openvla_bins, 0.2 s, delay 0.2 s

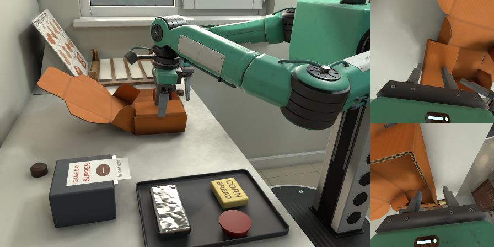R -25 -84 983, 8 97 -22, 98 -4 19, 56. L -69 -46 857, -15 84 51, -21 -54 82, 52. Base. Camera 421, 2 -90 -43

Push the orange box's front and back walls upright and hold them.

128 130 127 129 128 128 130 128 128 128 128 128 128 120 128 128 128
